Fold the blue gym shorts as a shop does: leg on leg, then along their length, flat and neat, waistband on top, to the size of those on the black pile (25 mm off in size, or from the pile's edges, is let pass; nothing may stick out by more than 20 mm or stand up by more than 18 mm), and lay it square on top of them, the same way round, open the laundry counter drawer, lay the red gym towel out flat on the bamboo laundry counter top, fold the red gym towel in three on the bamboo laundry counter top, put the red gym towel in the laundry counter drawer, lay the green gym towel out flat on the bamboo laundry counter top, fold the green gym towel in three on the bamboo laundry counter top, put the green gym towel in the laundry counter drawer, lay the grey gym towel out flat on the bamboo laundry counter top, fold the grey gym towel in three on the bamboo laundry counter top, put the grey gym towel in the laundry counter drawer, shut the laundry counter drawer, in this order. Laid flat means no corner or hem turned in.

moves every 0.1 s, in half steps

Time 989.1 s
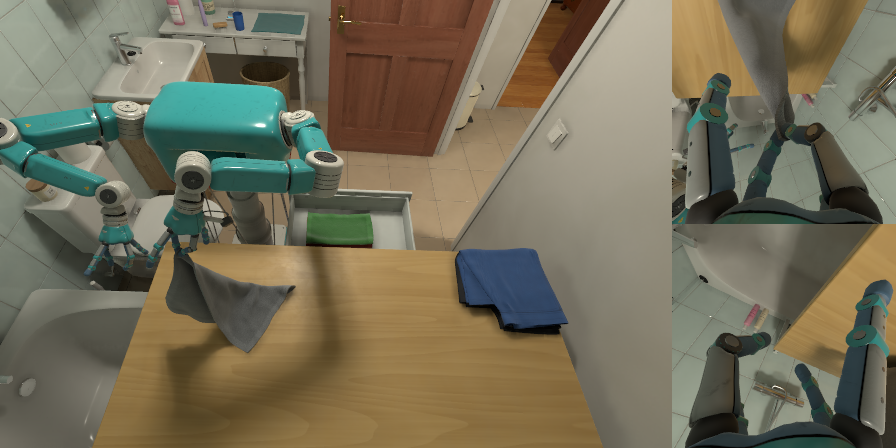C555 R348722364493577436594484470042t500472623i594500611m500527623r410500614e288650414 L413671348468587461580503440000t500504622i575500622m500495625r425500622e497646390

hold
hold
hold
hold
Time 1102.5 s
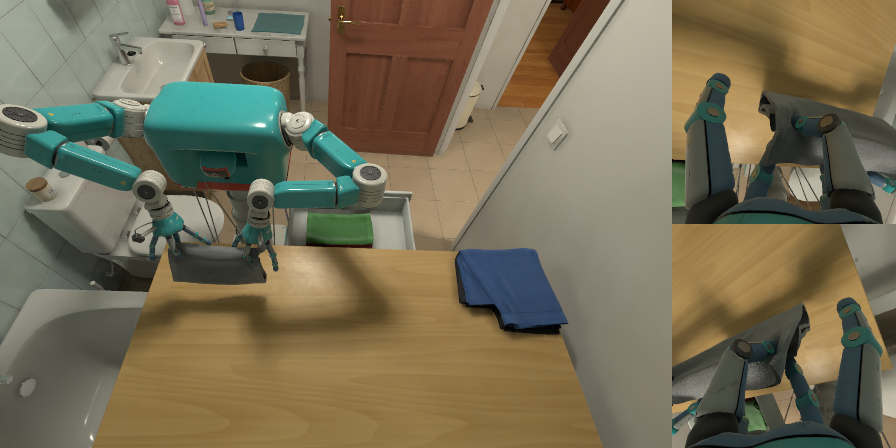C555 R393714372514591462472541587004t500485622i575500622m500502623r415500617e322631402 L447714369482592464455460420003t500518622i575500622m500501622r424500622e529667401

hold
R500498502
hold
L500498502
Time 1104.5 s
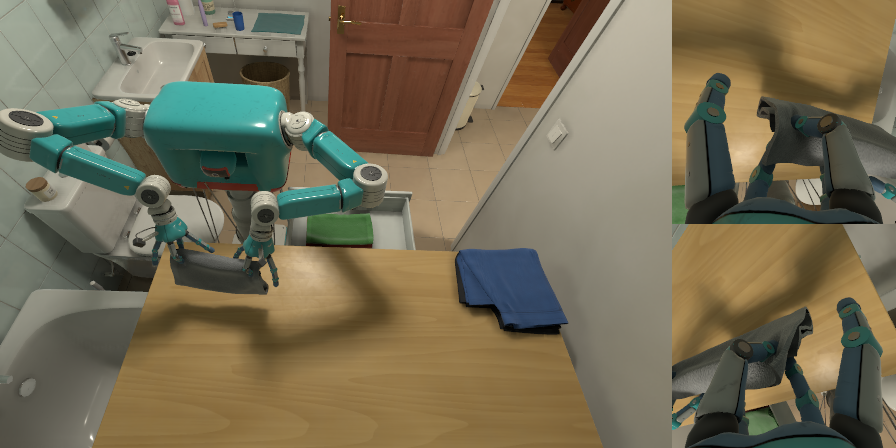C555 R397713366514590459482543588004t500485622i575500622m500502623r415500617e325632400 L450714356479591463448458426003t500518622i575500622m500501622r424500622e529668401

R516496482500512496500 L511496456496510500500
R516496482500512494500 L509496454496510498500
R515494480498512494500 L509494452494510498500
R517494478498512496500 L509494452494510500500
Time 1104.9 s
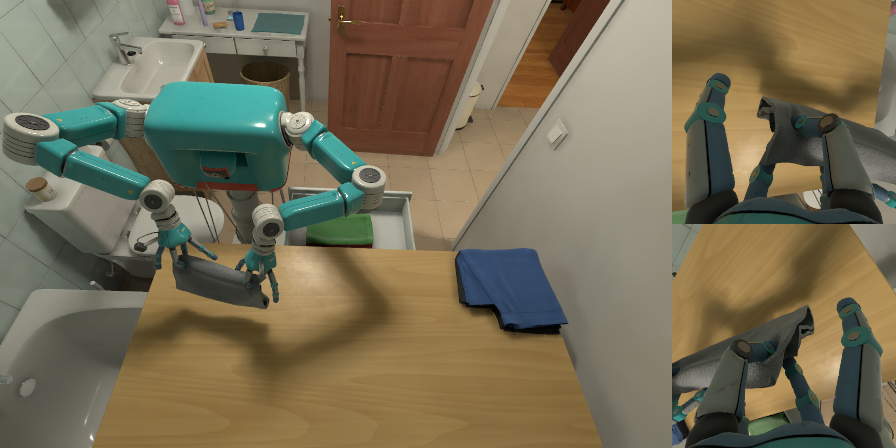C555 R400713361513589457492544589003t500485622i575500622m500501623r415500617e328633399 L452713345477590462442456431003t500518622i575500622m500501622r424500622e528669401

R519496477498512496500 L511494452496510500500
R519496477498512494500 L509494450496510500500e486500490
R517496478498512494500 L507494450496510498500e484498488
R517494478498512496500 L507494452494510498500e486502488
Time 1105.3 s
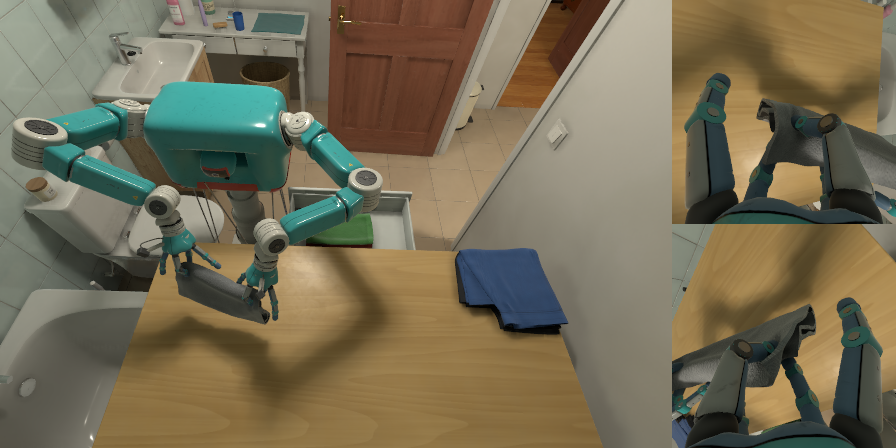C555 R404713356512589455501545589003t500485622i575500622m500501623r415500617e333635397 L453713334475589462437455437003t500518622i575500622m500501622r424500622e526669399

R519494479498512496500 L509494452494510500500
R521496479498512496500 L509496454496510500500
R519496479498512496500e526502497 L505496454496510500500
R517494478498512494500 L505494456496510500500
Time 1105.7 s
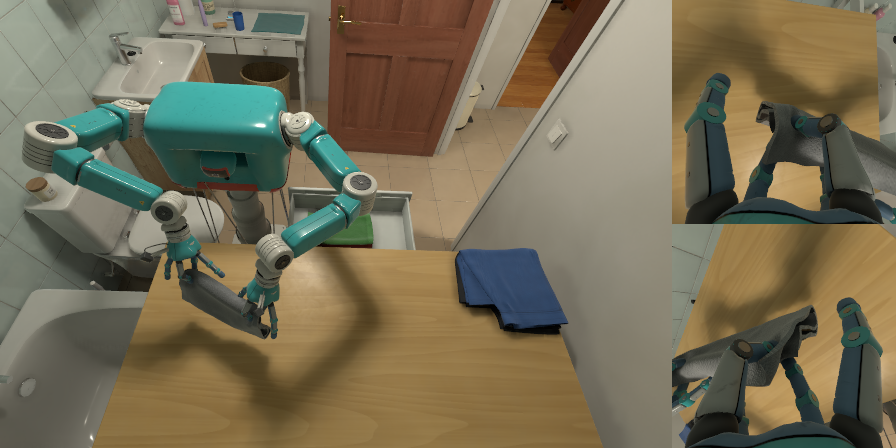C555 R409712351511588453510546588003t500485622i575500622m500501623r414500617e338637396 L455712323471588461432453443003t500517622i575500622m500501622r424500622e522670396

R519494479498512494500 L507494458496510498500
R518496482498510496500 L505496462496508498500
R516496484498508496500 L503496464496508500500
R516496486498508496500 L503494468496506500500
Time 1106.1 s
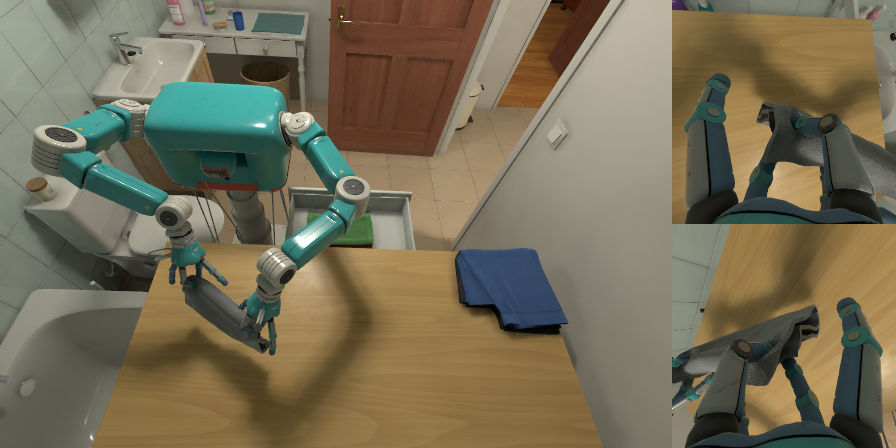C555 R413712346510587451518546587003t500485622i575500622m500501623r415500617e343638395 L456712314469587461429452449003t500517622i575500622m500501622r424500622e517672393

R514496488498508498500 L503494474496506498500
R508496494 L502496484
R502496500
hold
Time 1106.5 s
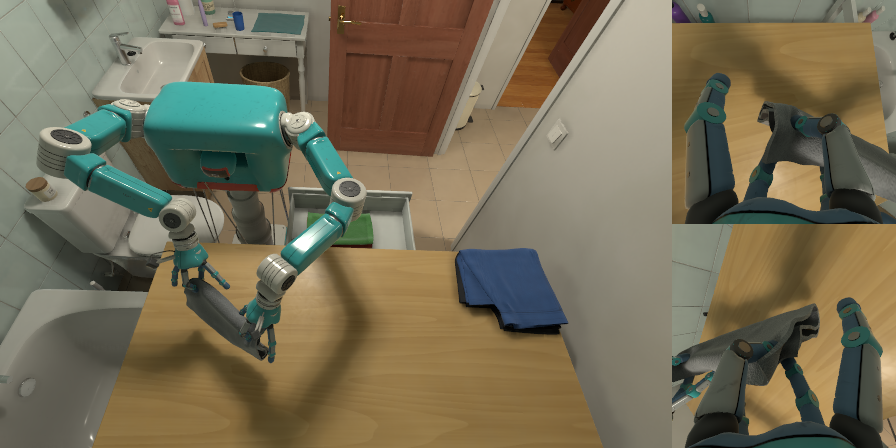C555 R414712345509586451521547586003t500485622i575500622m500501623r415500617e345639395 L456712311469587461427452451003t500517622i575500622m500501622r424500622e514672392

hold
hold
hold
B495500500
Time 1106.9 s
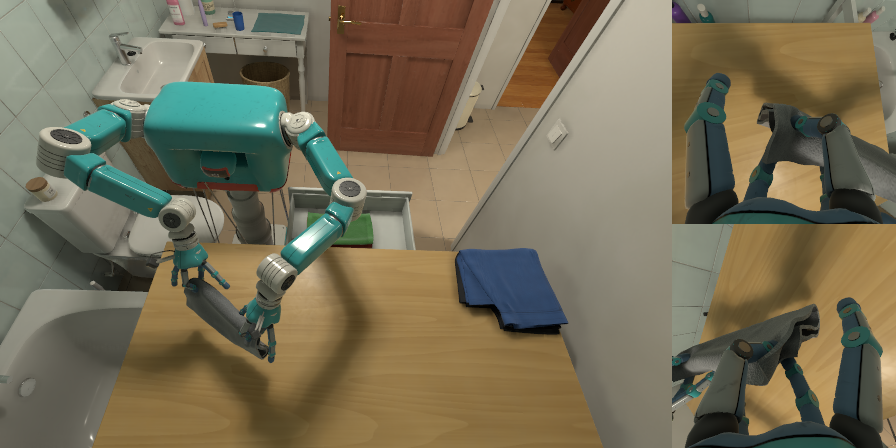C555 R414712345509586451521547586003t500485622i575500622m500501623r414500617e345639395 L456712311469587461427452451003t500517622i575500622m500501622r424500622e514672392

B484500500
L500494508500500500500 B471500500
B460500500
B451500500
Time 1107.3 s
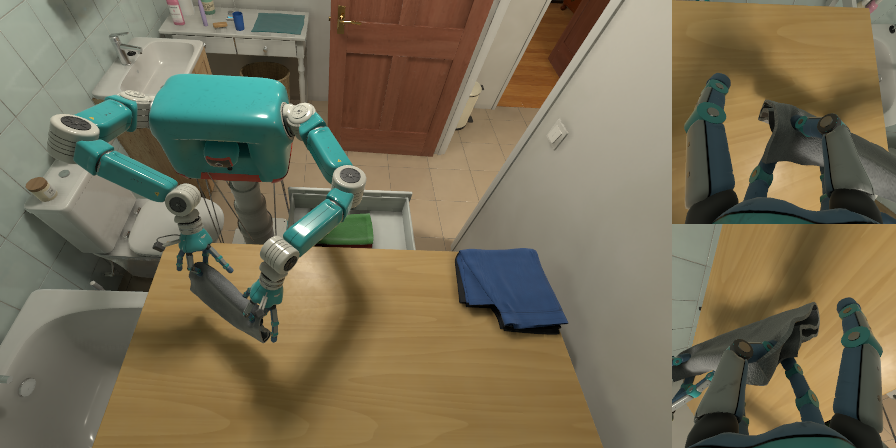C555 R414712360509586451521547586003t500485622i575500622m500501623r414500617e345639407 L457712326469587461427452451003t500517622i575500622m500501622r424500622e515672404

B443500500
B439500500
R500496504 B439500500
B441500500
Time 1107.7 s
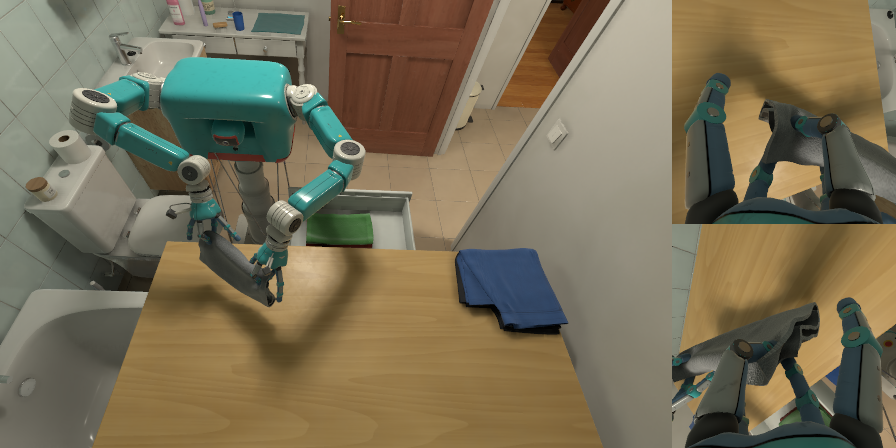C555 R415712386509586450521547586003t500485622i575500622m500501623r415500617e346639432 L457712352469587461427452451003t500517622i575500622m500501622r424500622e515672429

B447500501
B455500501
B465500501
B479500501
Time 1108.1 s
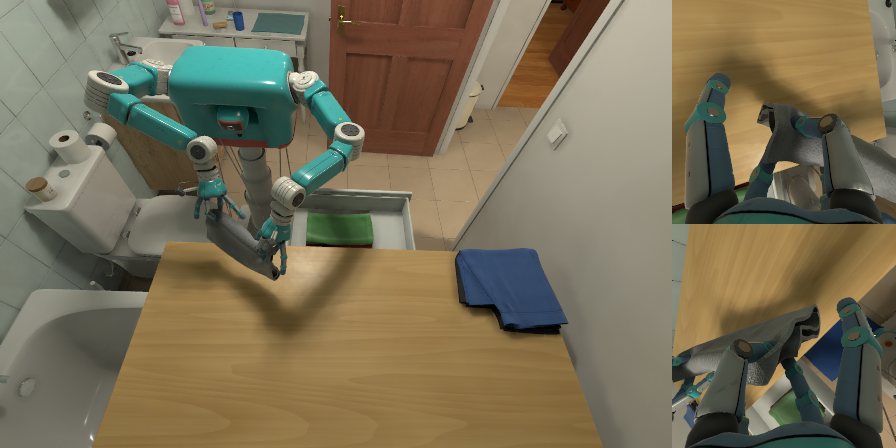C555 R416712404509586450521547586003t500485622i575500622m500501623r415500617e347639452 L458712370469587461427452451003t500517622i575500622m500501622r424500622e516672449

B491500502
B498500508
B500500519
L504494506 B501500532
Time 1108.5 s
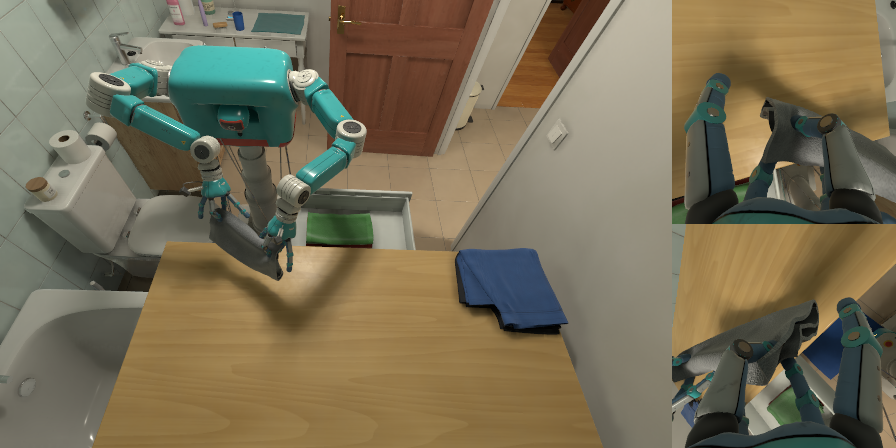C555 R420712404511586451517547587003t500485622i575500622m500501623r415500617e348639453 L464712373471587460429452448003t500517622i575500622m500501622r424500622e518672454

R504494508500500500500 B501501542
B501503551
L502500498 B501505560
B501506567
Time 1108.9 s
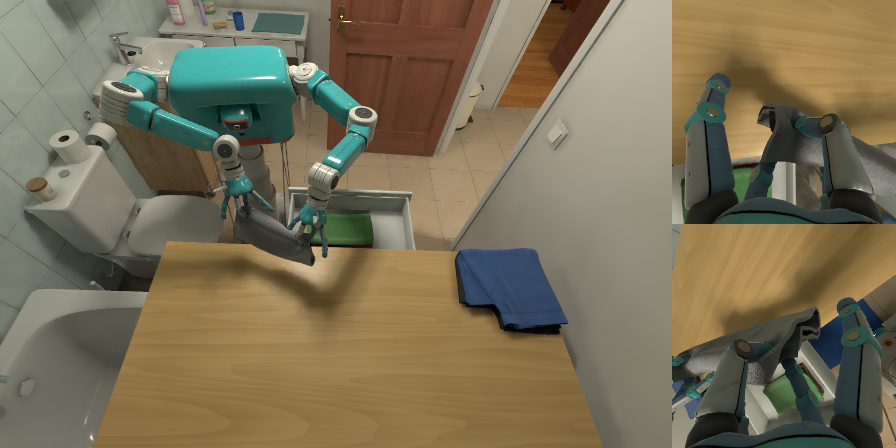C555 R440712407519587454503547588003t500485622i575500622m500501623r415500617e360639443 L489712383478587456439452437003t500517622i575500622m500501622r424500622e527672471

R502496502 B500509570
B500512571
R500498500 L500498500 B501515572
B501517571
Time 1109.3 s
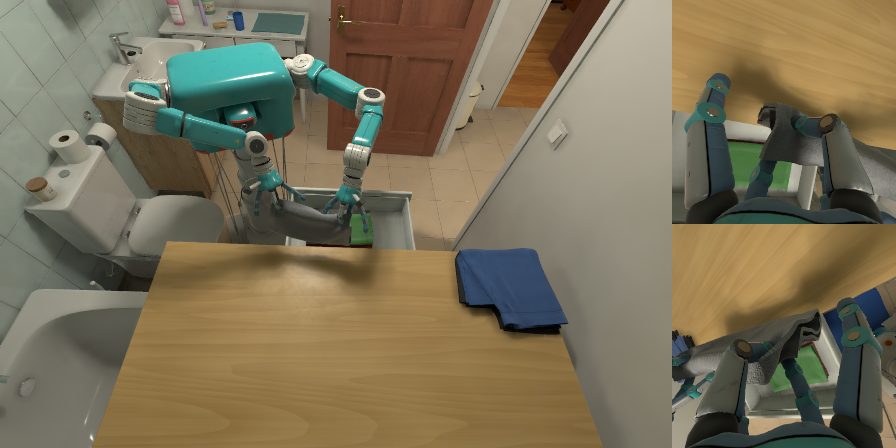C555 R465712416529587459483547587003t500485622i575500622m500501623r415500617e379639433 L517712403488587452454452425003t500517622i575500622m500501622r424500622e536672497

L502498501 B502520565
B503523561
B504525551
B504528537
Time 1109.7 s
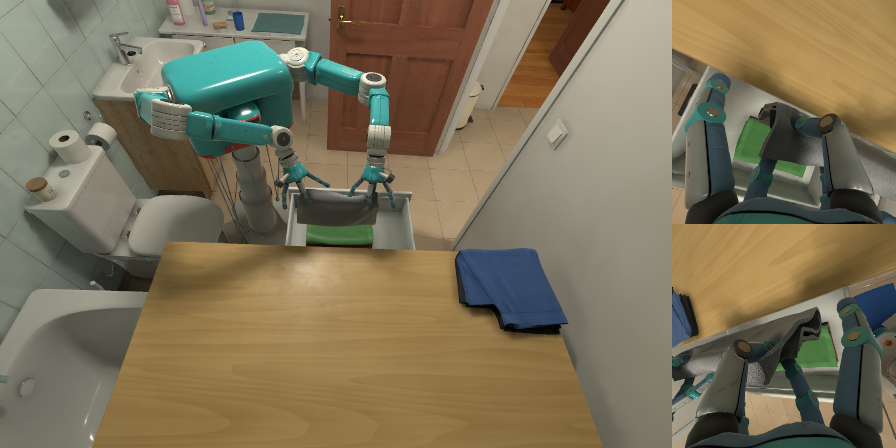C555 R484712427536587465467547582003t500485622i575500622m500501623r415500617e397640428 L538712424497587450469452418003t500517622i575500622m500501622r424500622e539672521

B503530525
L496496499 B503531515
R496494502 L494494501
hold
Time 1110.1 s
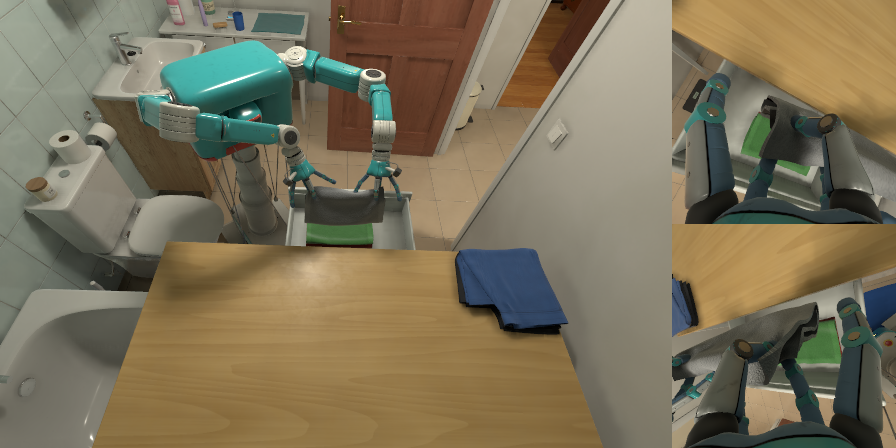C555 R488712429537587467464547581003t500485622i575500622m500501623r415500617e403639426 L542712428499587450472452417003t500517622i575500622m500501622r424500622e539672527

hold
hold
hold
R498496503
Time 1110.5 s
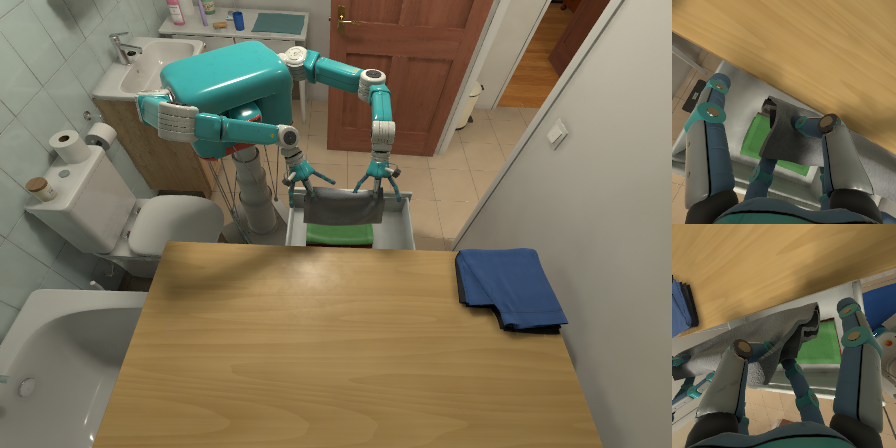C555 R488712428537587467464547581003t500485622i575500622m500501623r415500617e403639426 L542712427499587450472452417003t500517622i575500622m500501622r424500622e539672526

hold
hold
hold
hold
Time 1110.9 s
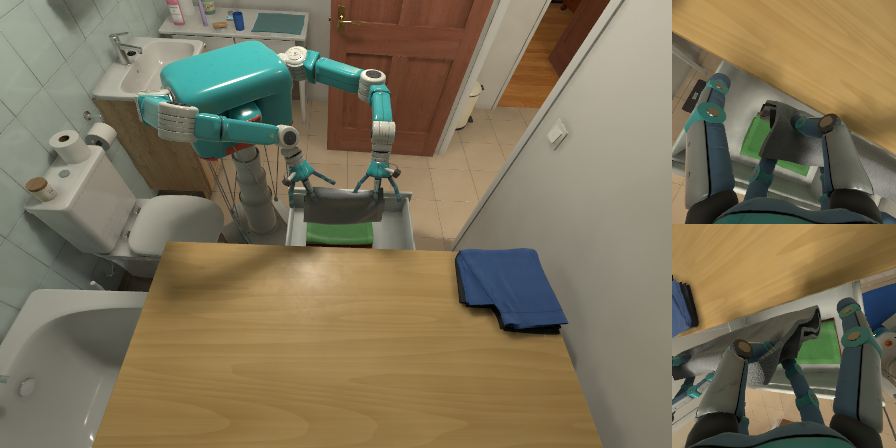C555 R488712428537587467464547581003t500485622i575500622m500501623r415500617e403639426 L542712427499587450472452417003t500517622i575500622m500501622r424500622e539672526

B500500500
hold
hold
hold
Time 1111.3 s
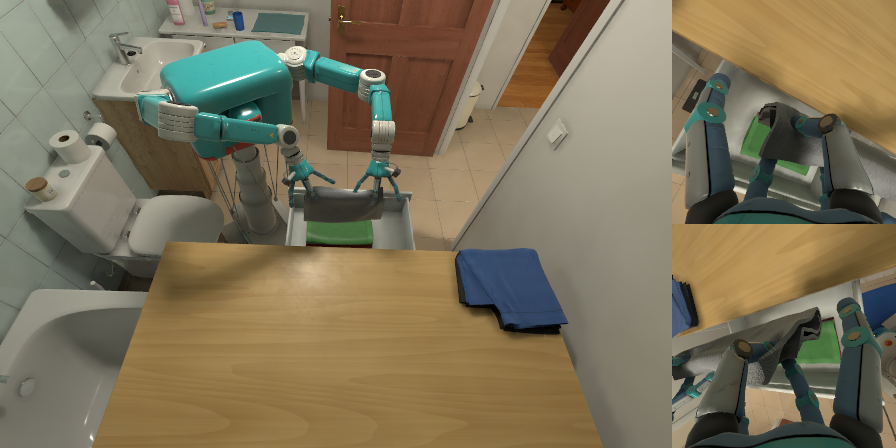C555 R488712429537587467464547581003t500485622i575500622m500501623r415500617e402639426 L542712428499587450472452417003t500517622i575500622m500501622r424500622e539672527

hold
hold
hold
hold
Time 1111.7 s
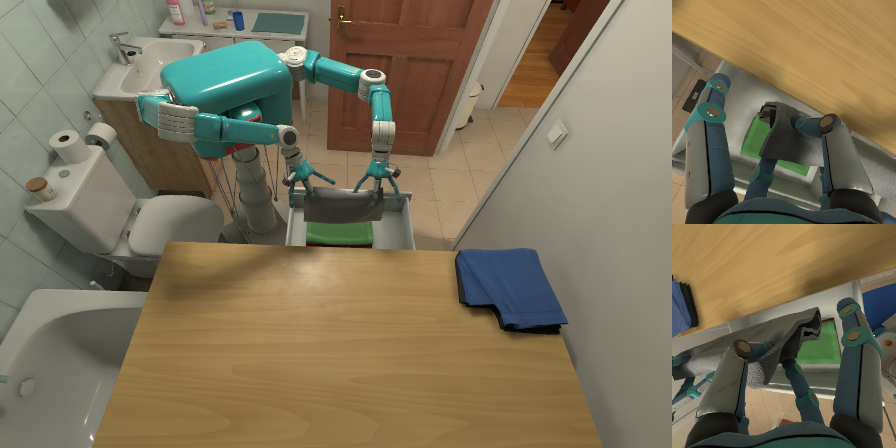C555 R488712428537587467464547581003t500485622i575500622m500501623r415500617e403639426 L542712427499587450472452417003t500517622i575500622m500501622r424500622e539672526

hold
hold
hold
hold
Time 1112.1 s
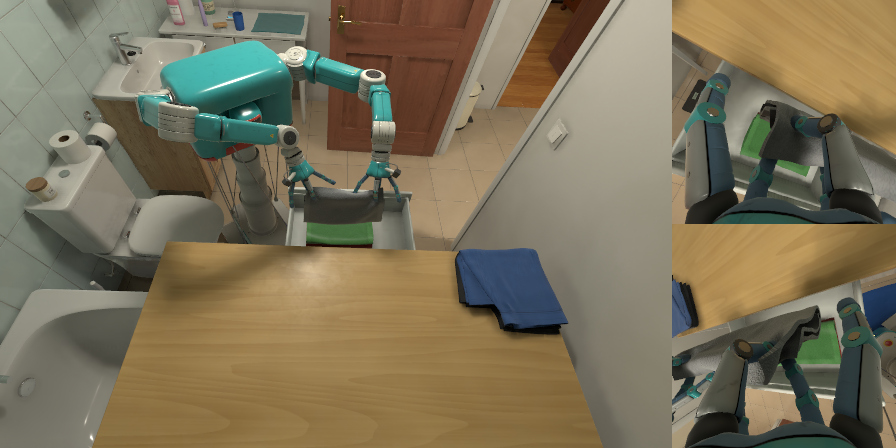C555 R488712428537587467464547581003t500485622i575500622m500501623r415500617e403639426 L542712427499587450472452417003t500517622i575500622m500501622r424500622e539672526

hold
hold
hold
hold
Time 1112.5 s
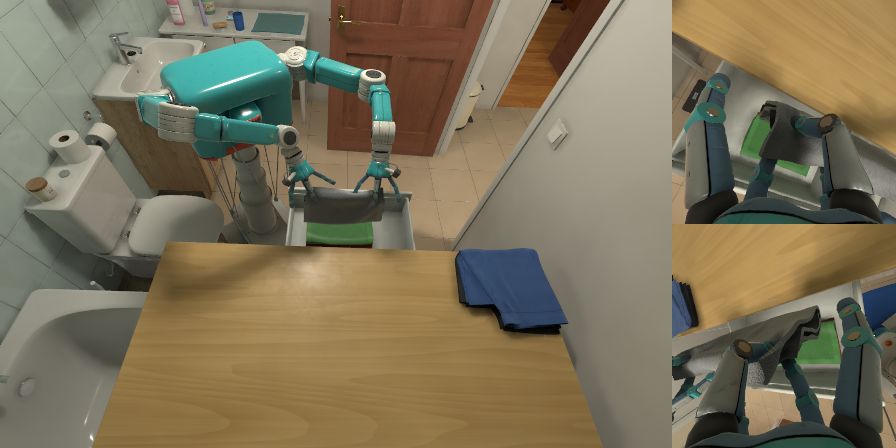C555 R488712428537587467464547581003t500485622i575500622m500501623r415500617e403639426 L542712427499587450472452417003t500517622i575500622m500501622r424500622e539672526

hold
hold
hold
hold
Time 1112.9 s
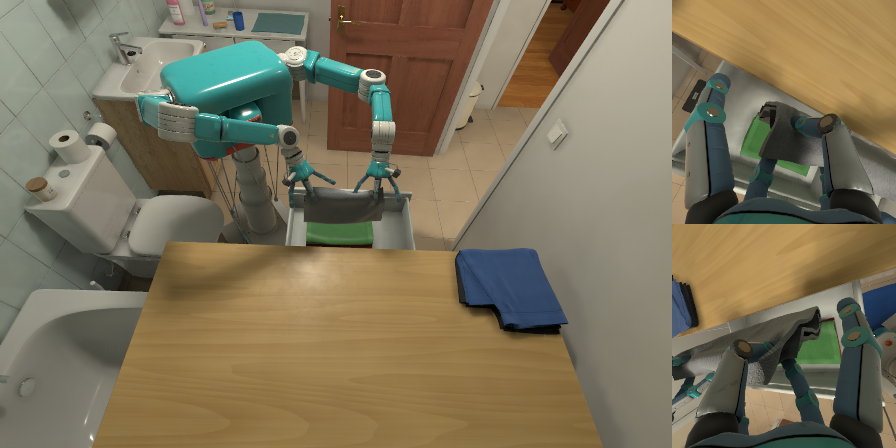C555 R488712428537587467464547581003t500485622i575500622m500501623r415500617e403639426 L542712427499587450472452417003t500517622i575500622m500501622r424500622e539672526

hold
hold
R498506499 L498504499
R497514498501500498500 L497514498
